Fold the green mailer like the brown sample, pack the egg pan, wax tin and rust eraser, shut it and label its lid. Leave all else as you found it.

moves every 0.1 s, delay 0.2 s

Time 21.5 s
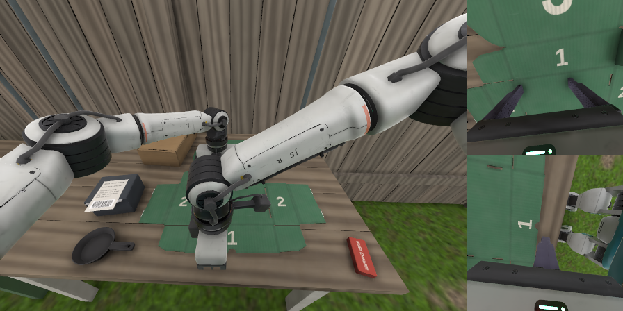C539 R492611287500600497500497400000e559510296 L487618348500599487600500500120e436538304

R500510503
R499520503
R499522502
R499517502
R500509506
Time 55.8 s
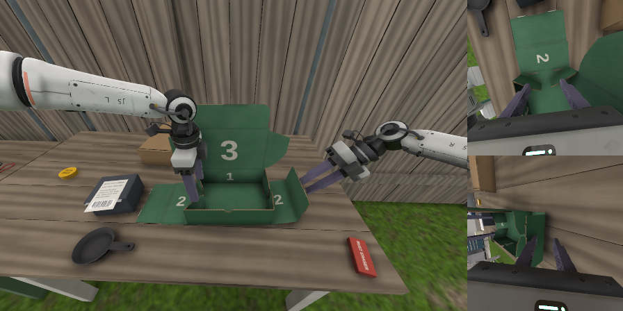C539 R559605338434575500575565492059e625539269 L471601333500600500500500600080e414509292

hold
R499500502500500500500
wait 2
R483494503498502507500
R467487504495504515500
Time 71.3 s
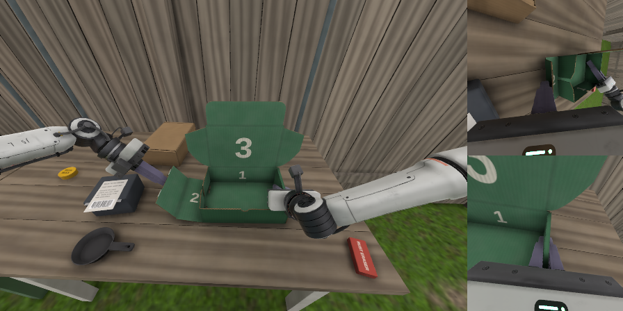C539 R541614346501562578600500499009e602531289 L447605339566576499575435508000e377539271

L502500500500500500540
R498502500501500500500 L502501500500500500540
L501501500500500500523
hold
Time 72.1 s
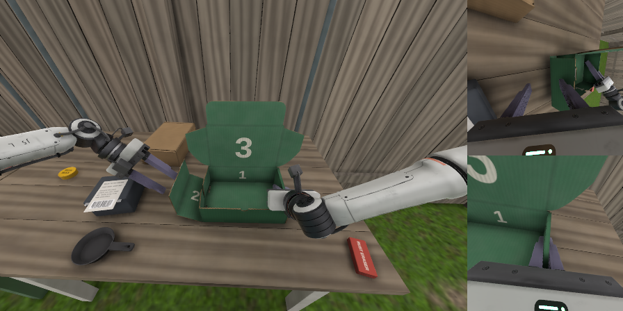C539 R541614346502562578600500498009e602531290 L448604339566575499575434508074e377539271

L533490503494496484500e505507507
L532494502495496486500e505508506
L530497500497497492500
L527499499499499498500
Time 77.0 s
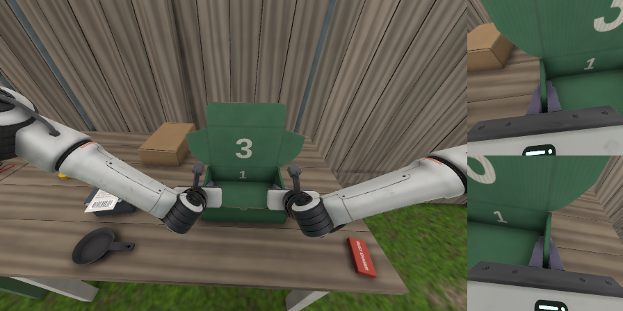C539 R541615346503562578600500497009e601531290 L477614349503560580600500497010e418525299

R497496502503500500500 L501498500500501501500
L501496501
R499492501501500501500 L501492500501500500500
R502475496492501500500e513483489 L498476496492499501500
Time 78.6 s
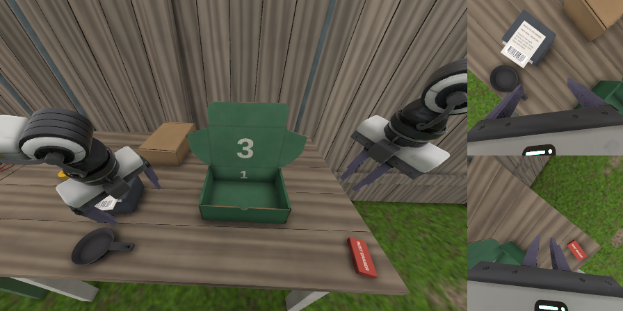C539 R583582322499598518540517410026e631525253 L424595309491598517545489589117e372521256

L446501461487466490500
L466501473491478494500
L487501489496491498500
L497501498498498501500
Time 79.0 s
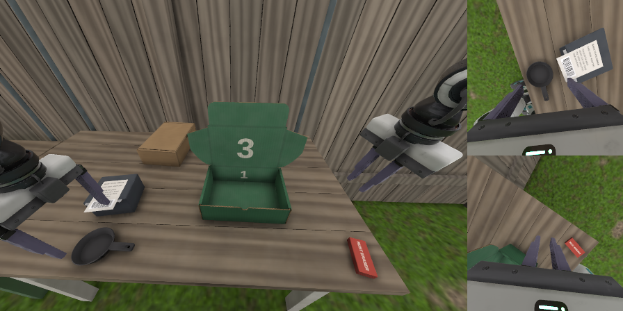C539 R584582322500598518539516410026e632525253 L408595296501600502508498600117e364537235

L499501500
hold
hold
hold
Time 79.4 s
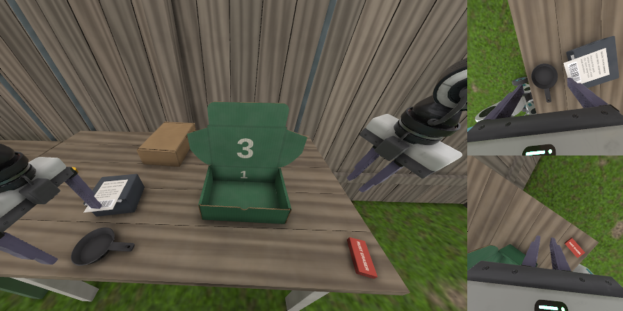C539 R584582322500598518539516409026e632525253 L407595296500600500506500600117e364537235

hold
hold
R501499499 L499500500
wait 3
L500518500
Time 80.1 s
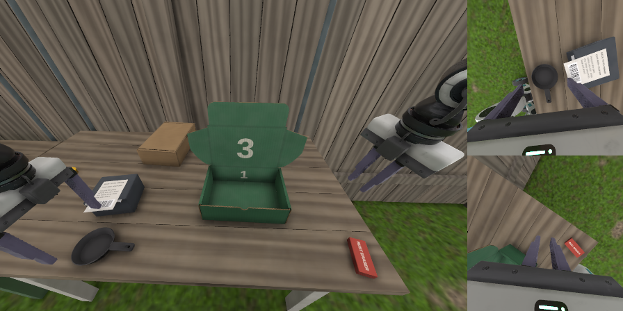C539 R584582322500598518539516409026e632525253 L407595296500600500506500600117e364537235

L500535499
R500500500 L500541499
L500544498
L500552497
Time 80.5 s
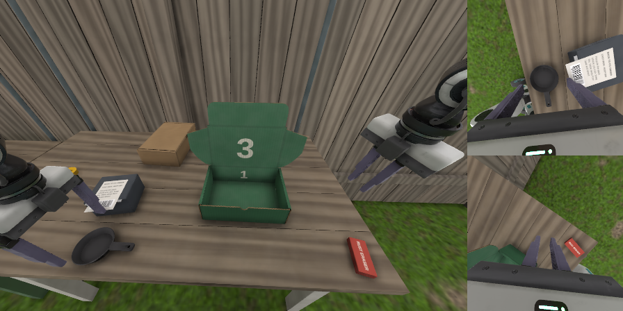C539 R584582322500598518539517410026e631525254 L406603298499600505506495600113e363540234

L498503505498500500497
hold
hold
hold
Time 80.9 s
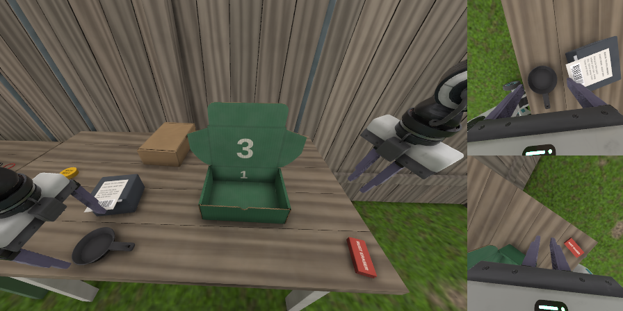C539 R584582322500598518539516409026e632525253 L406604297498599510506490599117e363542229

R500499500 L499500499
R499500501
hold
hold
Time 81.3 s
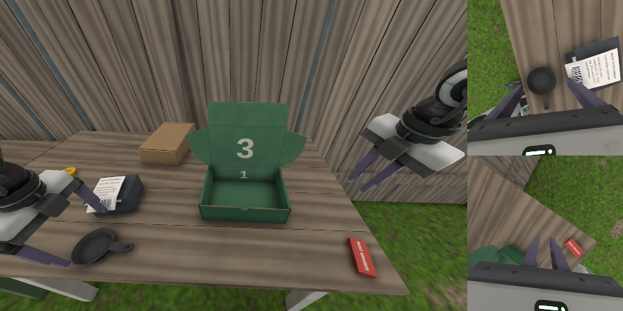C539 R584582322500598518539516410026e632525253 L406604297499600507506493600114e363541232

hold
hold
hold
hold
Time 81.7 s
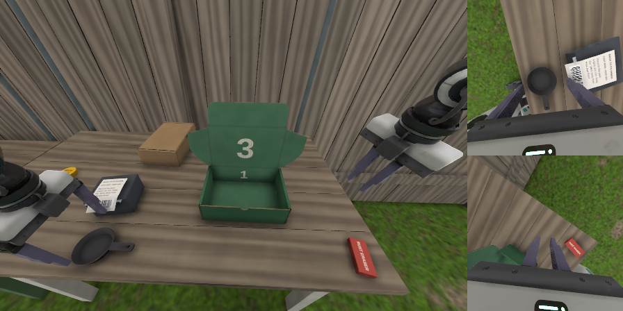C539 R584582322500598518539516409026e632525253 L406604297499600507506493600113e363541232

hold
hold
hold
hold
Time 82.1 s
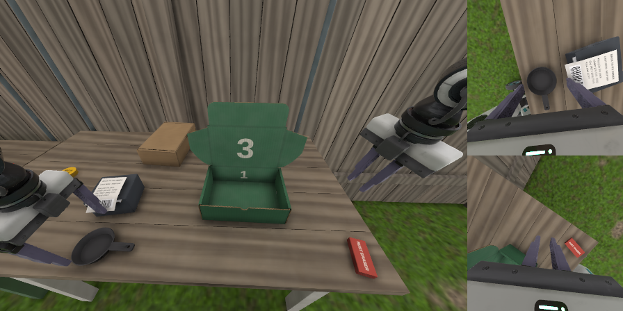C539 R584582322500598518539516409026e632525253 L406604297499600507506493600113e363541232

hold
L500490498500500500464
L500481497500501500504
L501482497499508500500
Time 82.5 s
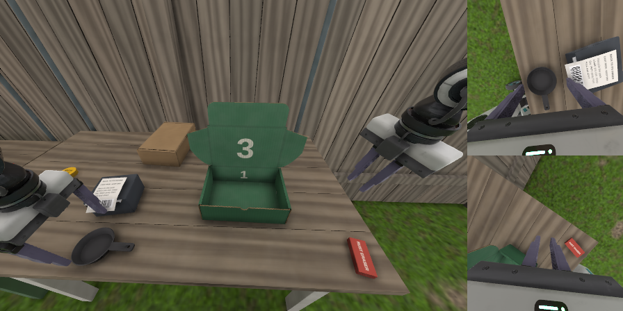C539 R584582322500598518539516409026e632525253 L406602297499600507506493600113e363541231

L501487498498516500500
R500500500 L500492499497522500500
L500496499497526500500
L501498498497528500500
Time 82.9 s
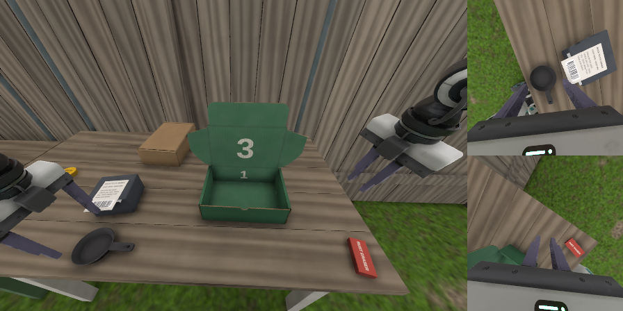C539 R584582322500598518539516409026e632525253 L406596296500600504532496595117e363540232

L501498498497529501500
L501498499496529501500
L500498499496527500500
L500499499498517500500
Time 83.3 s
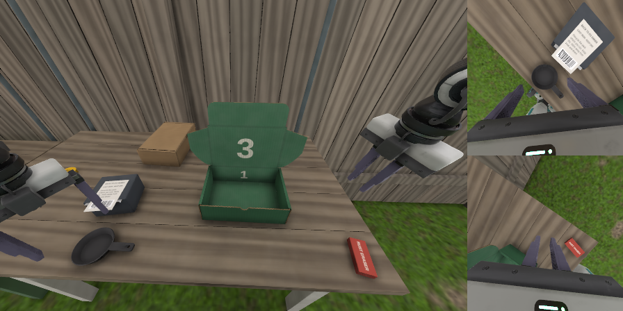C539 R584582322500598518539516409026e632525253 L407595296501600499569500573117e363538235

hold
hold
hold
hold
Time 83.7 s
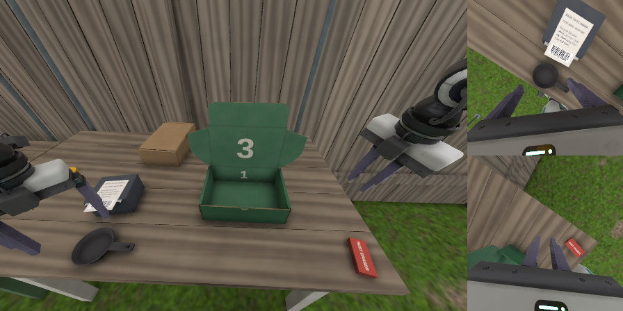C539 R584582322500598518539516409026e632525253 L407595295500600498576501566117e364537236

L500518499
L500536499
L500543498
L500539499
L500532499
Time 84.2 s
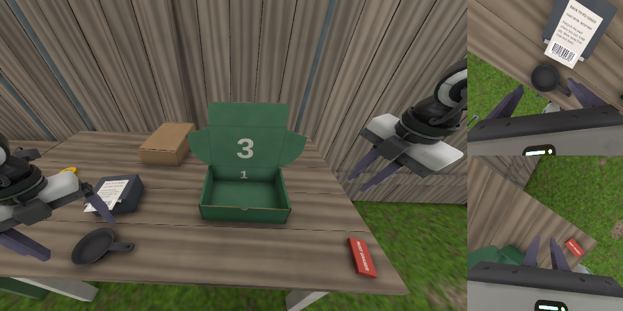C539 R584582322500598518539516409026e632525253 L407609295500600498575501566117e364539235

L500524499
L500513500
L500504500
hold
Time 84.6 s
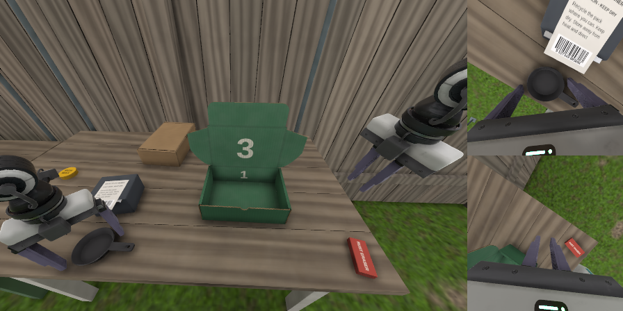C539 R584582322500598518539516409026e632525253 L407618295500600498575501566117e364540235

L500500500500500500460
L500500500
hold
hold
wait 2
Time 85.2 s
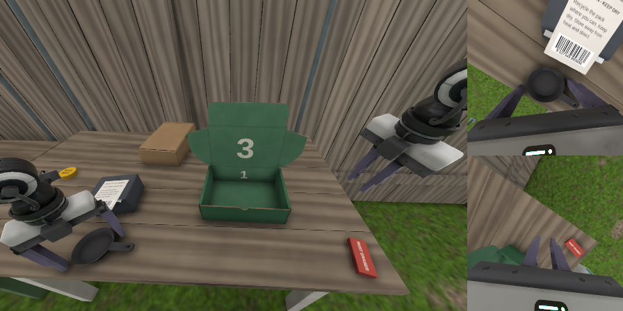C539 R584582322500598518539516409026e632525253 L407618294500600498575501566095e364540235

hold
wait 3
L500478501
L500457501
L500447501
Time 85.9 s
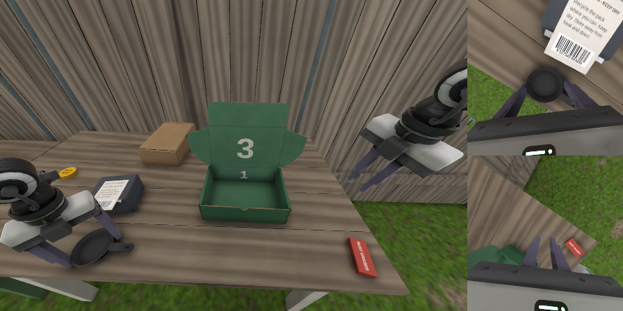C539 R584582322500598518539516409026e632525253 L407617294500600498575501566095e364540235

L503448502
L518457509
L535468515e510471538
L549480521e516464547
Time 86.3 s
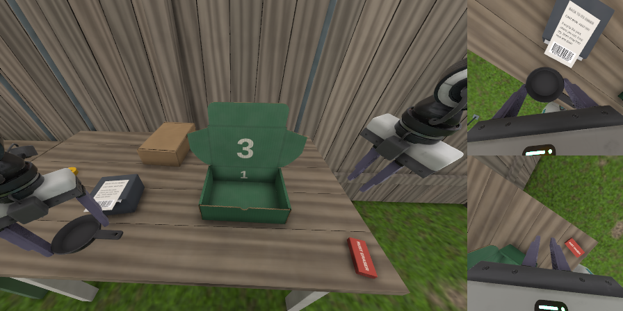C539 R584582322500598518539516409026e632525253 L408595296500600498575501566095e364536239

L557489524e523465552
L560494524e530470553
L560495524e535475551
L560495525e540479548
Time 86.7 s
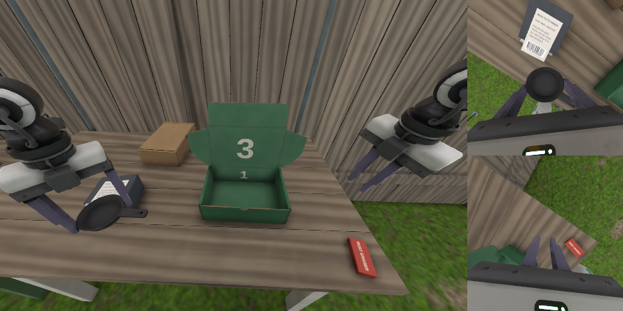C539 R584582322501598518539516409026e632525253 L429588305499600497575502566095e374521261

L561496525501499498500e545483545
L561498525e548487541
L561499525e552491538
L560500526e554495534
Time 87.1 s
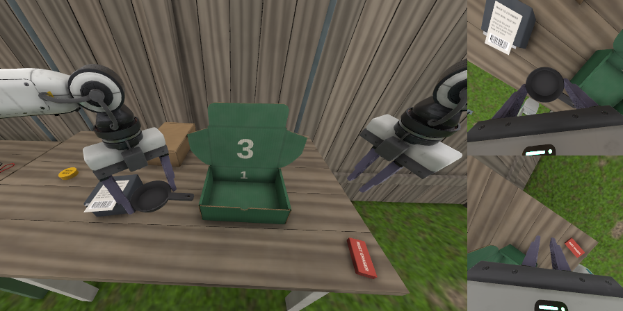C539 R584582322501598518539516409026e632525253 L455586315500600497575502566095e394513281

L560500525e557499530
L560500526501499499500e558502525
L556500524e555504519
L535500515
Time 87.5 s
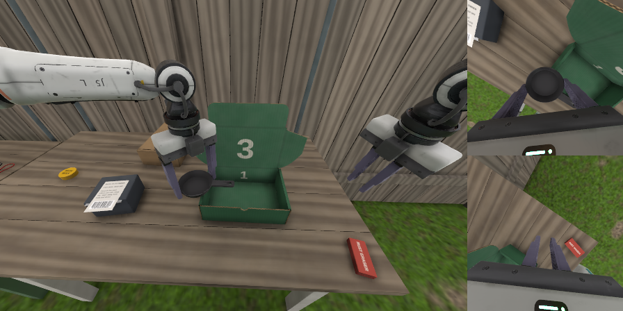C539 R584582322501598518539516409026e632525253 L481586326500600497575502566095e418512294

L512500506
hold
hold
hold
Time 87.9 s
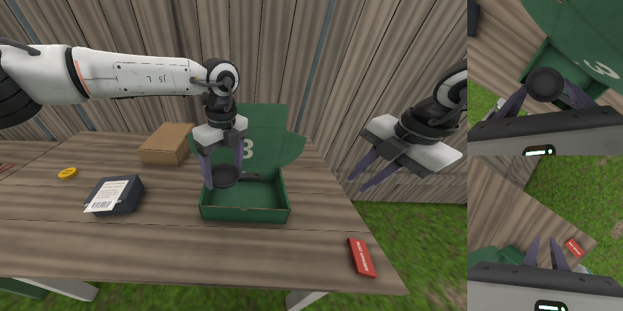C539 R584582322501598518539516409026e632525253 L494587331500600498574501567095e427513297

hold
L500499500
hold
L500502500
L501517501500501500500
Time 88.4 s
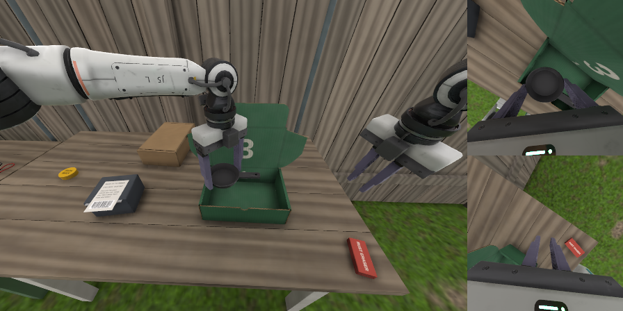C539 R584582322500598518539516409026e632525253 L493587331500600498574501567095e427513297

L502534501500502500500
R500500500 L502542500
L501540500
L500533499
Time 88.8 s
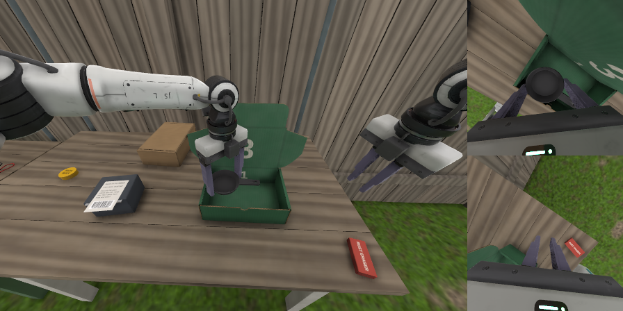C539 R584582322500598518539516409026e632525253 L494599331500600498575501566095e428519299

L500527499
L500521500e502508502
L500517500e503506502
L500515500e500506501
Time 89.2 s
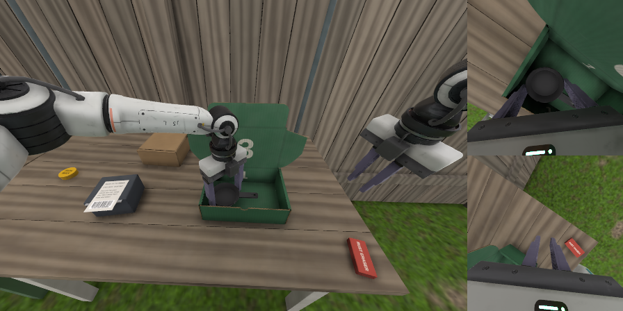C539 R584582322500598518539516409026e632525253 L494612331500600498575501566095e429525301

L500515499500500500510e502508502
L500509499500500500508e501504501
hold
hold
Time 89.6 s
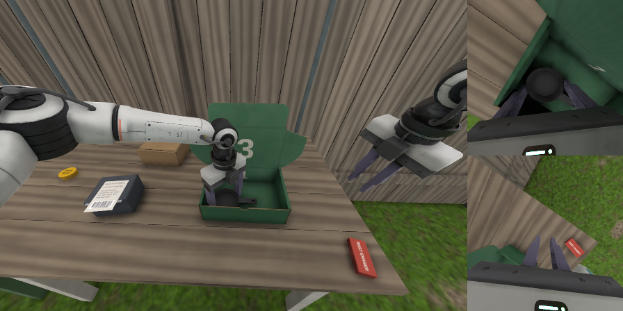C539 R584582322500598518539516409026e632525253 L494618331500600498575501566103e429528302

hold
L500500500
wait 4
L500478501
L500455501
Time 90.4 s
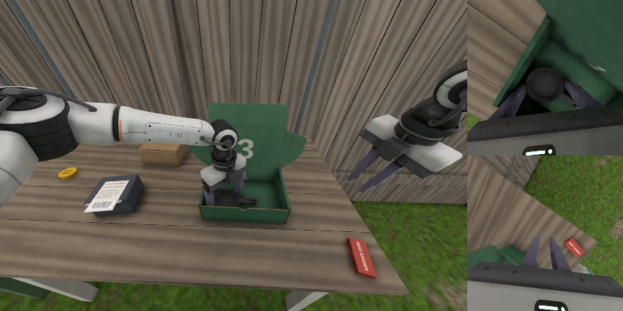C539 R584582322500598518539516409026e632525253 L494617331500600498575501566103e429528302

L500445501
L496449501500500500475
L476462506501500502500
L455477510503499503500e469485487
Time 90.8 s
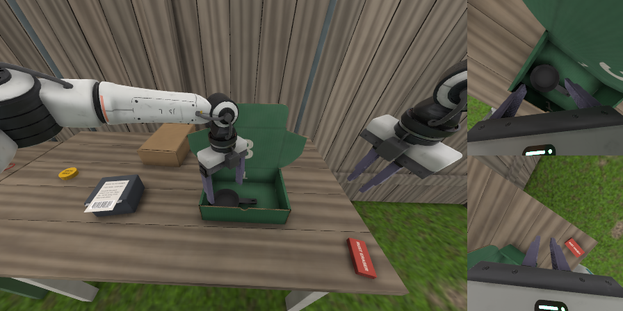C539 R584582322500598518539516409026e632525253 L493597332500600499575501566103e427518299

L441489513504499504500e463489485
L437495514505499505500
L436497514505499505500
L435497514505499505500
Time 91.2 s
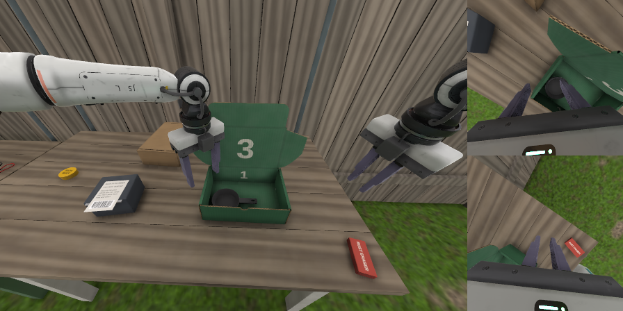C539 R584582322500598518539516409026e632525253 L471590337495600505574501567078e412513293

L435497514505499505500
L436497514505498506500e469500479
L436497513505498506500e473500479
L436496514505499505500e474502478
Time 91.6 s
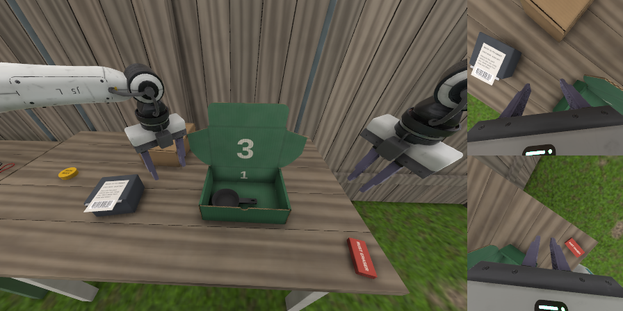C539 R584582322500598518539516409026e632525253 L442589343488599512573501568078e396515284

L435497514505499505500
L435499514505498505500
L436502513505498506500
L436503514505499506500
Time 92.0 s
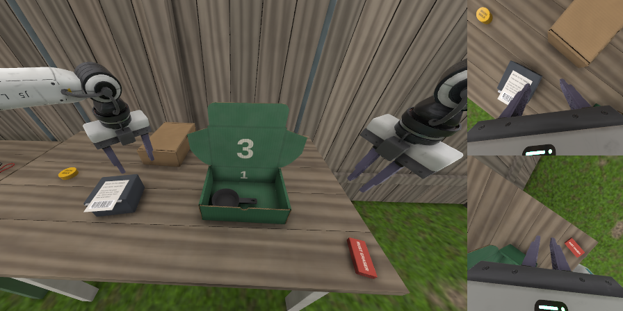C539 R584582322500598518539516409026e632525253 L411588349480596520571500570078e385517274

L436505514505499506500
L436507514505498505500e488508487
L436507513505498505500
L436507513505499506500
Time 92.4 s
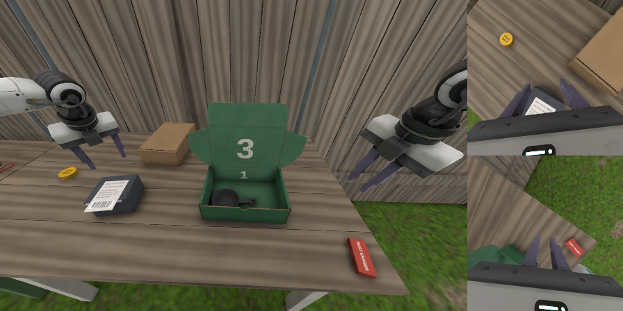C539 R584582322500598518539516409026e632525253 L386590354473593525570501571078e378522267

L436508514505499506500
L437507514505499505500
L437507514505499505500
L437507514506499506500
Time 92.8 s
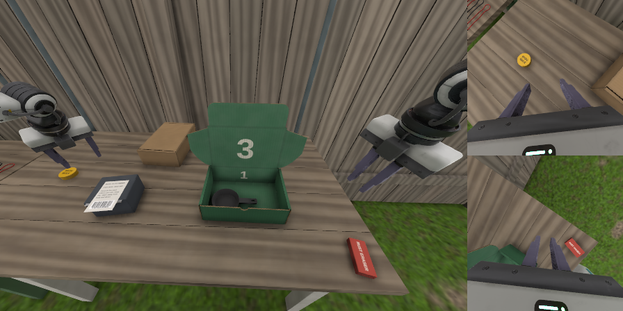C539 R584582322500598518539516409026e632525253 L355594360465589531569502572078e375526265

L437507515506498506500e505507509
L441506513505498505500
L464503509
L488501504502500501500
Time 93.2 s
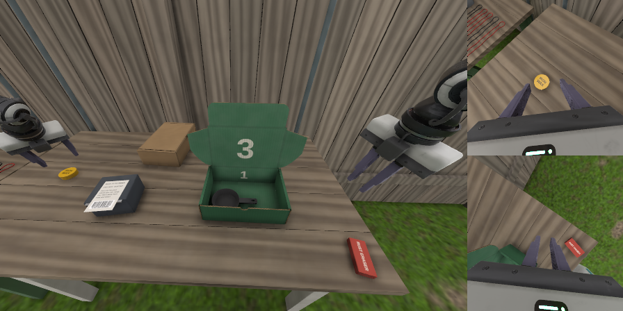C539 R584582322500598518539516409026e632525253 L328597365458584536567502574078e377530268

hold
hold
hold
L501500501
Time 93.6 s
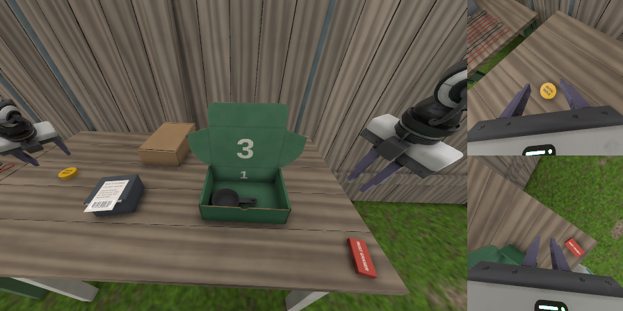C539 R584582322500598518539516409026e632525253 L328597366458583537567501574078e377531269

hold
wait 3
L500517501501500501500
L501533502
L500539501501500500500
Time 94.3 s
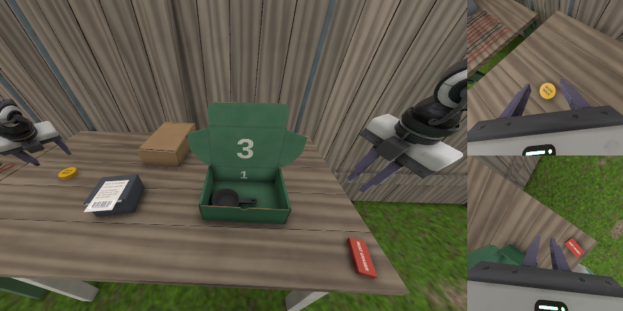C539 R584582322500598518539516409026e631525253 L328601366457582538567501574078e377532270

L500535501
L500529500
L500522500
L500512500
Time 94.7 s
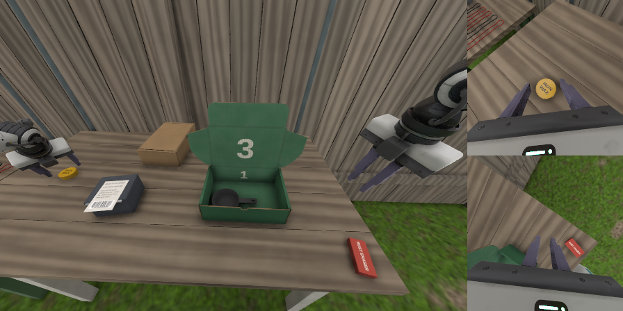C539 R584582322500598518539516409026e632525253 L328614366458582538567500574078e378538272

hold
hold
L500499500500501500461
hold
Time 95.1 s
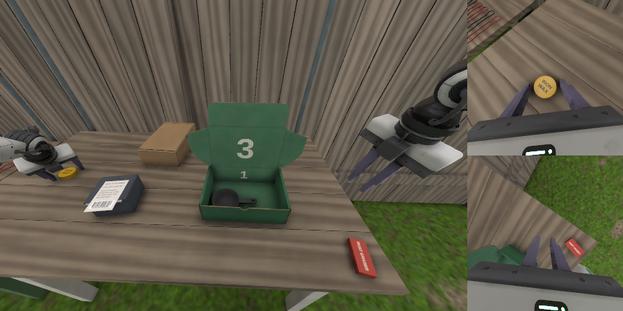C539 R584582322500598518539516409026e632525253 L328617367458582538567500574078e378540272

hold
hold
hold
hold
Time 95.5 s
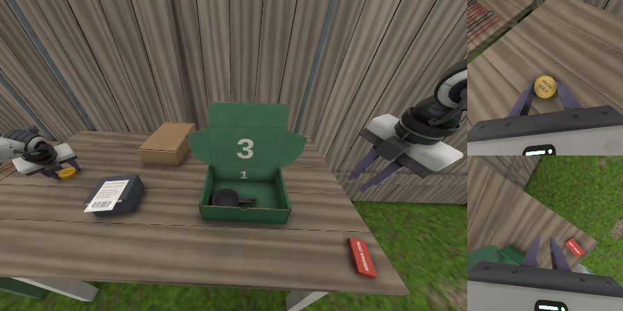C539 R584582322500598518539516409026e632525253 L328617366458582539568500573057e378540272

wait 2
L500479500
L502458500
L507449498500501500500
L516455495500503500500
L535471490500508500500
